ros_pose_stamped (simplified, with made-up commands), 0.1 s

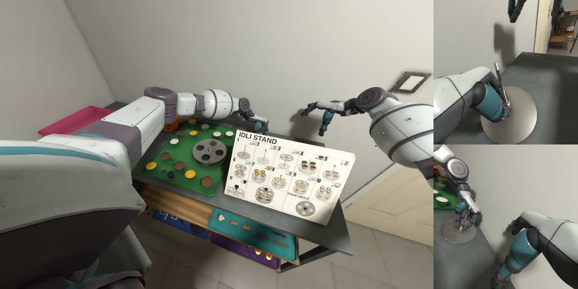R 959 103 193, 11 18 -98, 52 83 21, 119, tips 21 -14 152, 30 130 154, 6 130 154. L 873 317 29, -12 -35 -93, -94 35 -1, 5, tips 22 -41 154, 24 -76 155, 9 -56 79. Base. Head 42 43. Camera 161 55 628, 54 49 -69, 67 -74 0
right_pose: {position: {x: 0.9593, y: 0.1034, z: 0.1933}, orientation: {x: 0.273, y: 0.956, z: 0.103, w: 0.030}}
right_gripper: {position: 0.1190}
right_thumb: {thumb_x: 0.0214, thumb_y: -0.0137, thumb_z: 0.1519}
right_index: {index_x: 0.0299, index_y: 0.1297, index_z: 0.1536}
right_middle: {middle_x: 0.0058, middle_y: 0.1304, middle_z: 0.1545}
left_pose: {position: {x: 0.8734, y: 0.3173, z: 0.0292}, orientation: {x: 0.561, y: -0.805, z: 0.112, w: 0.155}}
left_gripper: {position: 0.0050}
left_thumb: {thumb_x: 0.0224, thumb_y: -0.0406, thumb_z: 0.1535}
left_index: {index_x: 0.0242, index_y: -0.0763, index_z: 0.1551}
left_middle: {middle_x: 0.0088, middle_y: -0.0557, middle_z: 0.0791}
base: {forward: 0.0000, left: 0.0000, turn_left: 0.000}
head: {pan: 0.735, tilt: 0.758}

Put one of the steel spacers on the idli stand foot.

right_pose: {position: {x: 0.9593, y: 0.1032, z: 0.1938}, orientation: {x: 0.273, y: 0.956, z: 0.103, w: 0.030}}
right_thumb: {thumb_x: 0.0212, thumb_y: -0.0135, thumb_z: 0.1519}
right_index: {index_x: 0.0300, index_y: 0.1295, index_z: 0.1536}
right_middle: {middle_x: 0.0057, middle_y: 0.1302, middle_z: 0.1545}
left_pose: {position: {x: 0.8742, y: 0.3194, z: 0.0322}, orientation: {x: 0.561, y: -0.805, z: 0.112, w: 0.155}}
left_gripper: {position: 0.0057}
left_thumb: {thumb_x: 0.0224, thumb_y: -0.0396, thumb_z: 0.1535}
left_index: {index_x: 0.0241, index_y: -0.0768, index_z: 0.1553}
left_middle: {middle_x: 0.0088, middle_y: -0.0550, middle_z: 0.0797}
head: {pan: 0.735, tilt: 0.757}
